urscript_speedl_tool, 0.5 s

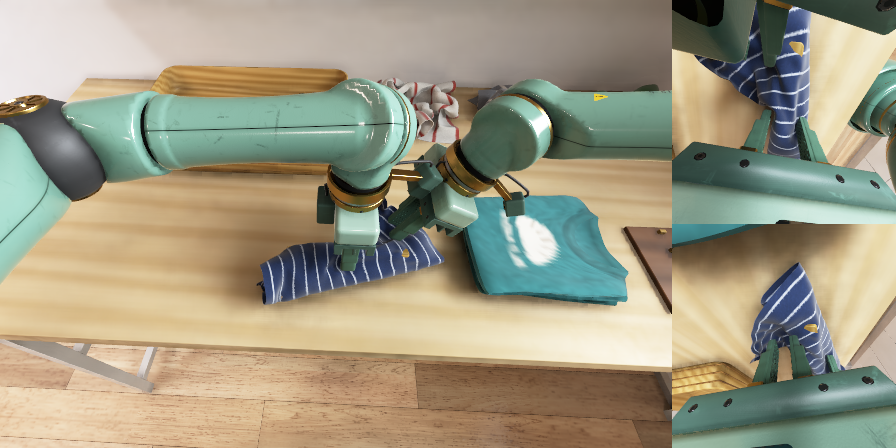R 93 405 288, -47 88 1, -2 0 -100, 17. L 16 403 245, -6 100 -3, -2 -3 -100, 36. Base. Head 3 54. Camera 1239, 0 81 58, 100 0 0

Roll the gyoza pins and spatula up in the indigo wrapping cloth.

speedl(in_tool([-0.002, 0.000, -0.005, 0.01, -0.01, -0.02]), a=5) # right
rq_move(227) # right
speedl(in_tool([0.001, 0.001, -0.010, -0.02, -0.01, 0.05]), a=5) # left
rq_move(199) # left
set_base([-0.001, -0.001, 0.004])
set_head([0.00, 0.00])
